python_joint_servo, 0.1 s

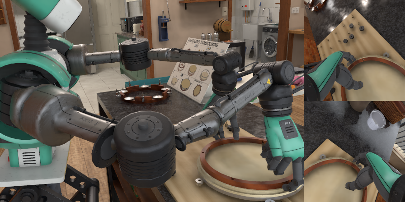R joints 79 47 -62 79 63 -107 106, 564 -302 77, -7 41 -91, 15 -90 -41, 74, tips 15 2 125, 23 91 126, 6 92 125, -10 40 67, -22 39 60. L joints 100 -11 -96 46 93 -100 155, 533 -105 76, 7 -41 -91, 14 -90 41, 74, tips 15 -2 124, 23 -92 125, 6 -91 125, -10 -40 66, -22 -39 60. Torso joints 278. Base. Camera 193 -840 444, 16 94 -30, 98 -19 -6
right.servo_j([1.380, 0.816, -1.088, 1.384, 1.105, -1.866, 1.844])
right.gripper.move(0.074)
right.move_thumb(0.015, 0.002, 0.125)
right.move_index(0.023, 0.091, 0.126)
right.move_middle(0.006, 0.092, 0.125)
right.move_ring(-0.010, 0.040, 0.067)
right.move_little(-0.022, 0.039, 0.060)
left.servo_j([1.749, -0.190, -1.667, 0.808, 1.619, -1.752, 2.714])
left.gripper.move(0.074)
left.move_thumb(0.015, -0.002, 0.124)
left.move_index(0.023, -0.092, 0.125)
left.move_middle(0.006, -0.091, 0.125)
left.move_ring(-0.010, -0.040, 0.066)
left.move_little(-0.022, -0.039, 0.060)
torso.move(0.278)
base.move(0.000, 0.000, 0.000)

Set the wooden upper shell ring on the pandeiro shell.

right.servo_j([1.380, 0.815, -1.087, 1.387, 1.106, -1.868, 1.847])
right.gripper.move(0.075)
right.move_thumb(0.015, 0.001, 0.125)
right.move_index(0.023, 0.092, 0.126)
right.move_little(-0.021, 0.039, 0.060)
left.servo_j([1.749, -0.198, -1.667, 0.798, 1.618, -1.752, 2.711])
left.gripper.move(0.075)
left.move_little(-0.021, -0.039, 0.060)
